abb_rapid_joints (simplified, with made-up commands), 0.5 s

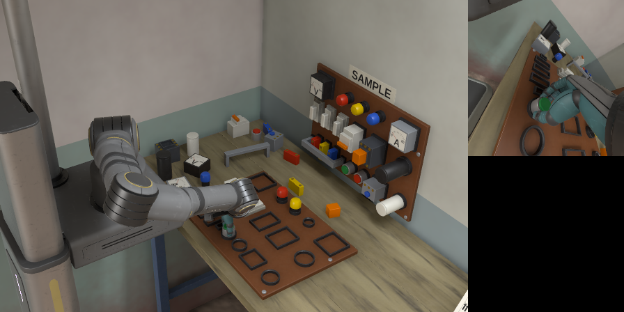R joints 113 81 66 128 -58 49 -75, 294 -106 37, -1 1 -100, 39 92 1, 25, tips 13 20 104, 18 57 105, 3 57 105. Torso joints 588. Base. Camera -361 -1138 1081, 45 70 -56, 84 -54 0
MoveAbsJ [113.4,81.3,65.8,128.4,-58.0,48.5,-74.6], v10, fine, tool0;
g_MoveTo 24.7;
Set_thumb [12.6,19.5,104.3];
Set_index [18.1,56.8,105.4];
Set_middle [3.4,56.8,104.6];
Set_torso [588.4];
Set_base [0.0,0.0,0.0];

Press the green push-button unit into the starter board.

MoveAbsJ [112.0,82.5,63.2,126.7,-59.5,47.2,-75.3], v30, fine, tool0;
g_MoveTo 8.9;
Set_thumb [15.5,47.5,94.3];
Set_index [17.1,38.8,98.4];
Set_middle [3.5,47.6,101.4];
Set_torso [587.4];
Set_base [-0.2,0.1,0.0];
